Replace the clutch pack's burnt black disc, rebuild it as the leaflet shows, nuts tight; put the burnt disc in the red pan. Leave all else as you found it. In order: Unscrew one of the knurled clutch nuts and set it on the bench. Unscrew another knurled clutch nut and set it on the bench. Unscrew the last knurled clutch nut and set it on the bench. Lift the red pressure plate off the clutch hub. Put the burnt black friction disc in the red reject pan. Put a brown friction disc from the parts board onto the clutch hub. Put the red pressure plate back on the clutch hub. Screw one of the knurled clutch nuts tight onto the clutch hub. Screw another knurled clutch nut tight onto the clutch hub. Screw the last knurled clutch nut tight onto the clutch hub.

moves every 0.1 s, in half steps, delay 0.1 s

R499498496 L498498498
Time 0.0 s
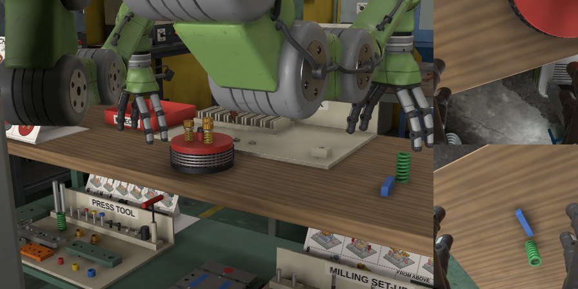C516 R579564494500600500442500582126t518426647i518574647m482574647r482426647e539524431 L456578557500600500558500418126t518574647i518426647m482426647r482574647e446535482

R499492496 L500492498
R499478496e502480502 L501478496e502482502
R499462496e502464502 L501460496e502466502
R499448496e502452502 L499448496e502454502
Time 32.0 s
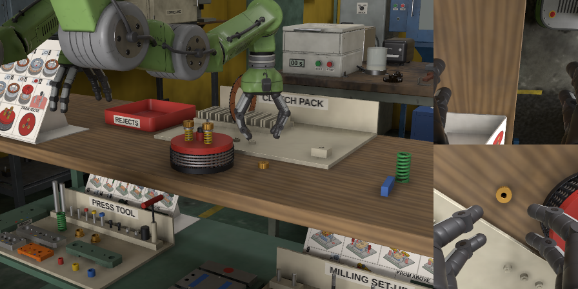C516 R523574557500600501401500489047t518468647i518531647m482531647r482468646e481523492 L416565582500600500446500416126t518574647i518426647m482426647r482574647e379527519

R406458511498468502500
R389484512498462502500
R385494513498458500500
R385500513498458502500
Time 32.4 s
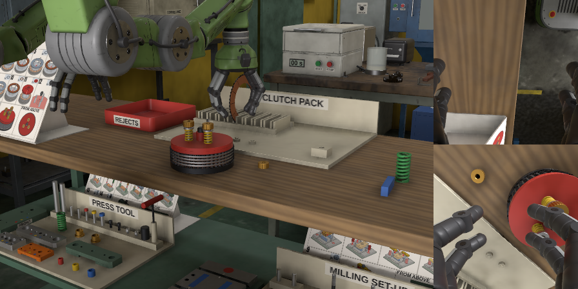C516 R505566559500600501406500467047t518468647i518531647m482531647r482468646e471522491 L416565582500600500446500416126t518574647i518426647m482426647r482574647e379527519

R387500511500460502500
R404500511500466502500
R425498507500474500500
R456498503500484502500
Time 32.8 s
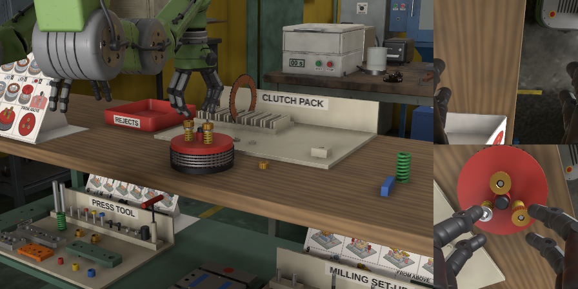C516 R483566562500600500418500443047t518468647i518531647m482531647r482468646e462523490 L416565582500600500446500416126t518574647i518426647m482426647r482574647e379527519

hold
R498500498
hold
hold
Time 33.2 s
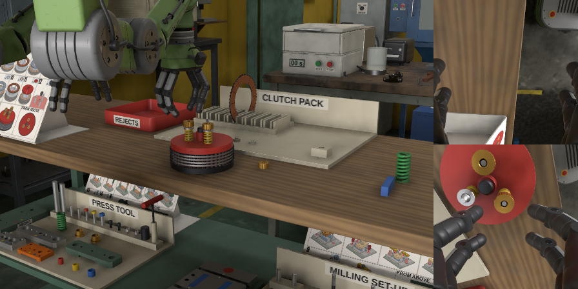C516 R480566563500600500421500439047t518468647i518531647m482531647r482468646e462523490 L416565582500600500446500416126t518574647i518426647m482426647r482574647e379527519

hold
R499498496
hold
hold
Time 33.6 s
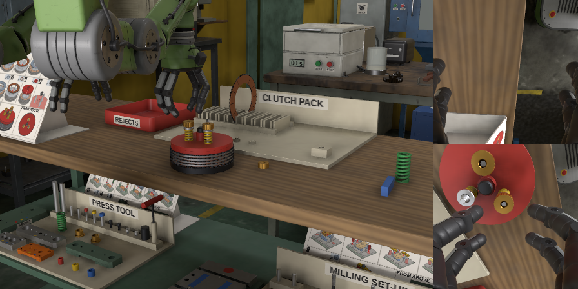C516 R480566563499600500420499439047t518468647i518531647m482531647r482468646e462523490 L416565582500600500446500416126t518574647i518426647m482426647r482574647e379527519

hold
R500512498t500505500i500495500m500495500r500505500
R502526498t500511500i500489500m500489500r500510500
R502534498t500512500i500488500m500488500r500512500
R500528498t500513500i500488500m500487500r500512500
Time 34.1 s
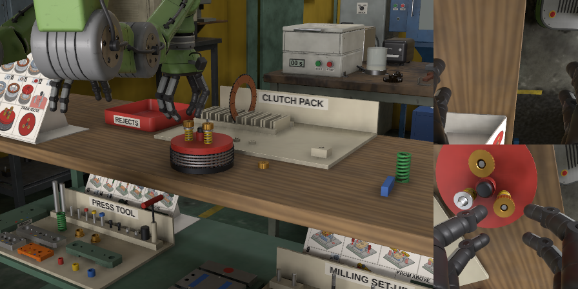C516 R480571563499600500420499439030t518478647i518523647m482523647r482476647e462525490 L416565582500600500446500416126t518574647i518426647m482426647r482574647e379527519

R500516498t500511500i500488500m500488500r500512500
Rt500500499i500494500m500494500r500507500
R499502496t500499499i500500499m500495500r500505500
Rt500512496i500485495m500489496r500510496
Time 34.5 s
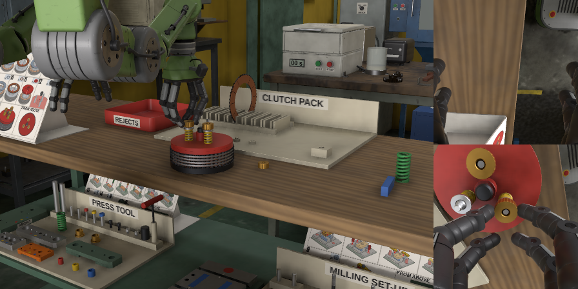C516 R480572563499600500420499439023t518480647i518519648m482513647r482486647e462526490 L416565582500600500446500416126t518574647i518426647m482426647r482574647e379527519

Rt500530487i500464481m500467481r500531482
Rt500542475i500449463m500454462r500545464
Rt500544469i500445454m500457459r500543461
Rt500543470m500458461r500542463
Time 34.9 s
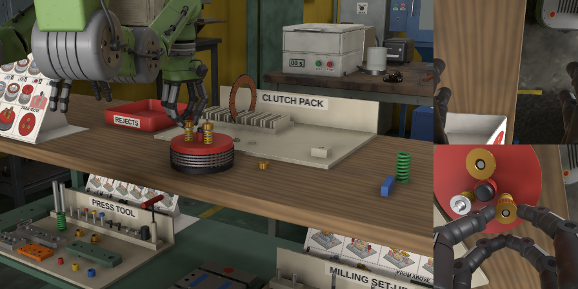C516 R480573563500600500421499439018t518484646i518518647m482504643r482495642e462526490 L416565583500600500446500416126t518574647i518426647m482426647r482574647e379527519

Rm500459462
R497500495500498500500t501542471
R495500495500486500500
R495500493500472500500
R493500492500464500500
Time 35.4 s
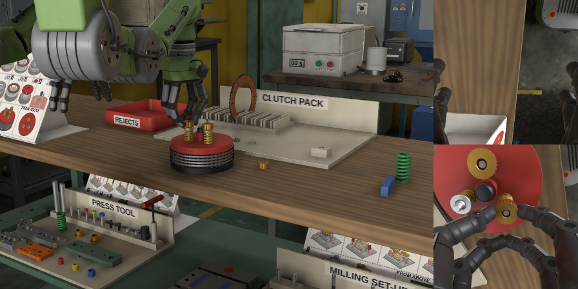C516 R480573563500600500425500434018t519484646i518518647m482504643r482495642e462526489 L416565583500600500446500416126t518574647i518426647m482426647r482574647e379527519

R494498491500462500500
R496498491500462500500
R496500489500462500500
R496500489500460500500
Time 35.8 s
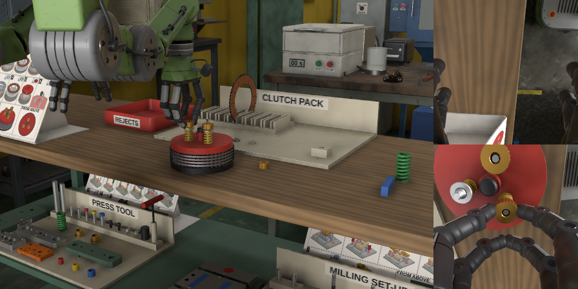C516 R479573562500600500444500417017t520484646i518518646m482504643r482495642e461525488 L416565583500600500446500416126t518574647i518426647m482426647r482574647e379527519

R496498489500460500500e499488494 Le502502502
R498498489500460500500
R498500489500460500500
R498500489500460500500
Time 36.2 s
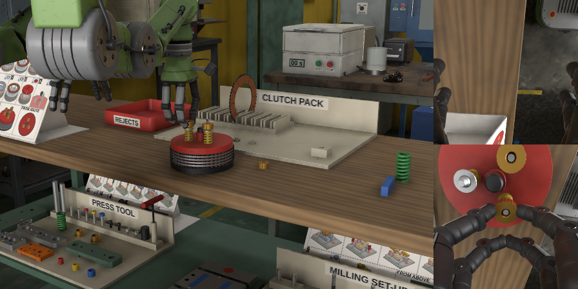C516 R479573561500600500469500405018t520484646i518518646m482504643r482495642e460524487 L416565583500600500446500416126t518574647i518426647m482426647r482574647e379527519

R498498489500462500500
R500500490500462502500
R500500490500464502500
R500500492500476500500
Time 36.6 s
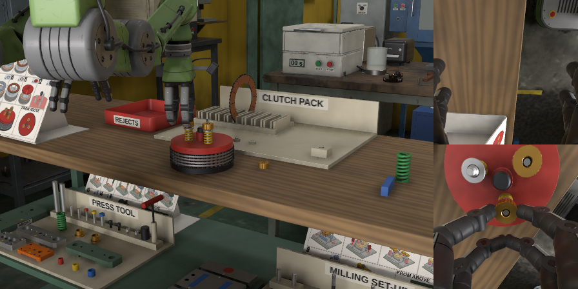C516 R478573560500600500496500400018t519484646i518518646m482504643r482495642e460523486 L416565583500600500446500416126t518574647i518426647m482426647r482574647e379527519

hold
hold
Rt499534481i501454470m500466474r500534475
Rt500512495i500482493m500487493r500513493
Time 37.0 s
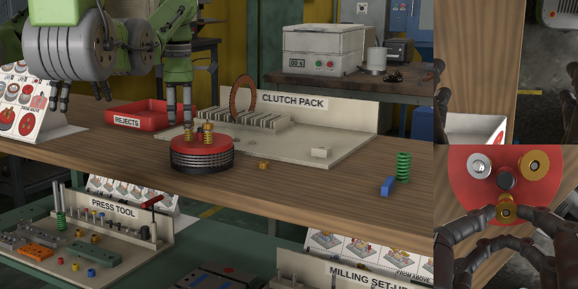C516 R478573560500600500503500400018t519484646i518518646m482504643r482495642e460522485 L416565582500600500446500416126t518574647i518426647m482426647r482574647e379527519

Rt500499500i500500501m500500501r500500501
Rt500499500i500501500m500501500r500499500
R501500496t500499500i500501500m500501500r500499500
Rt500499499i500502499m500501499r500499499
Rt500498499i500503499m500502499r500498499
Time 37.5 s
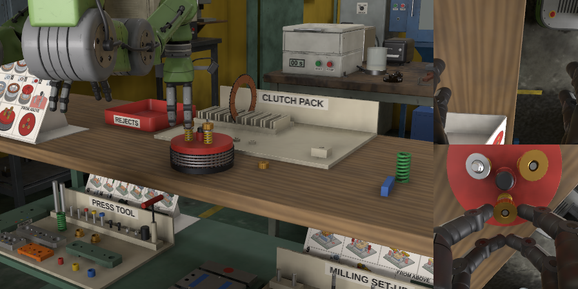C516 R478573559500600499503499400024t520480647i518520647m482507644r482492643e460522485 L416565582500600500446500416126t518574647i518426647m482426647r482574647e379527519

hold
Ri500501500r500499500
Ri500499500m500504501r500495501
R495498495t499501500m500509502r500493502
R469498483i500498500m500510503r500492503
R445498478r500494502
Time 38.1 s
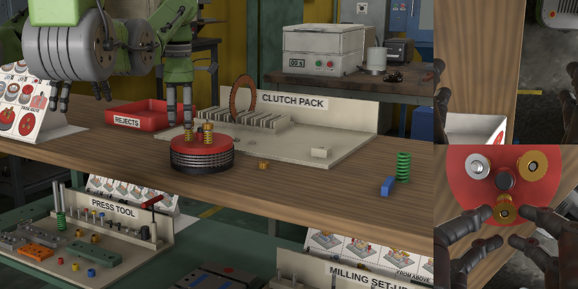C516 R478573559500600500503500400026t519479646i518521646m482513644r482486644e459523484 L416565582500600500446500416126t518574647i518426647m482426647r482574647e379527519

R454498503t500502500
R489496534r500498501
R553498538m500502500r500498501
R603500515
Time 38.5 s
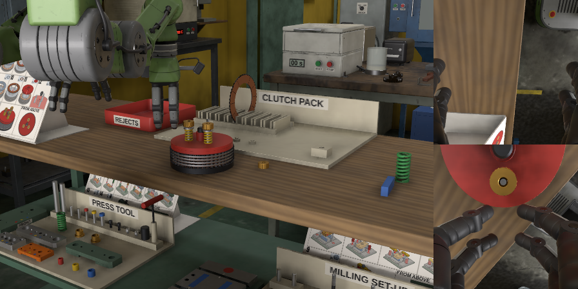C516 R472572561500600499503499400024t519480646i518520646m482518646r482482646e459522488 L415565582500600500446500416126t518574647i518426647m482426647r482574647e379527519

R588500478
R536496456i500489498
R454498456i500497499
R399498477
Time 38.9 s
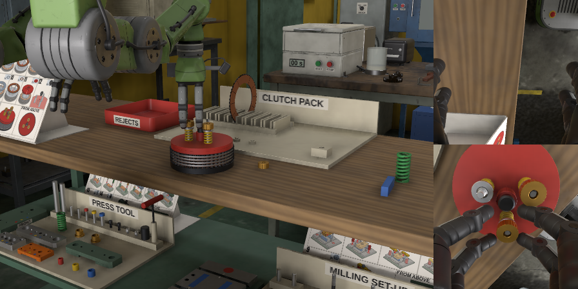C516 R484573558500600500503500400022t519480646i518518646m482520646r482479647e461523483 L416565583500600499446500416126t518574647i518426647m482426647r482574647e379527519

R411498514m500500501
R464500537t498509498
R549498539t499502499
R605500516
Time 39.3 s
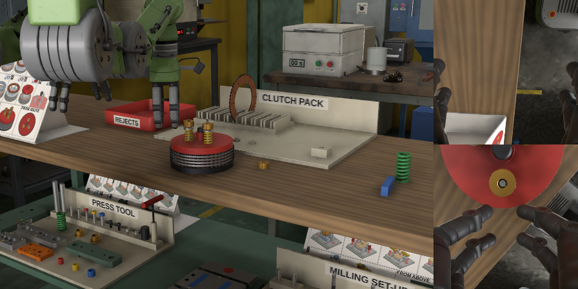C516 R471572560501600500503500400024t519480646i518520646m482520647r482480646e457523486 L415565582500600500446500416126t518574647i518426647m482426647r482574647e379527519

R590500480t500499500
R538498457i500490499
R452500455i500497500
R399498477
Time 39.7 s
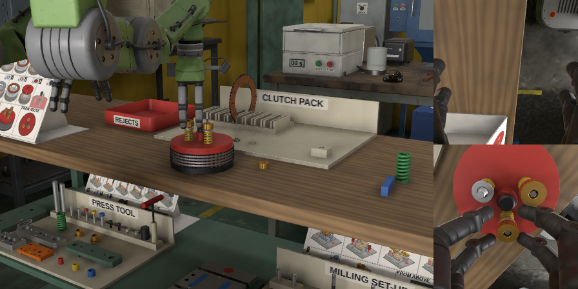C516 R484573558499600500503500400022t518480646i518518646m482520647r482479647e461523483 L416565583500600499446500416126t518574647i518426647m482426647r482574647e379527519

R411496514r500501500
R464500537t499509498
R549498539t500503500
R605500518t500501500
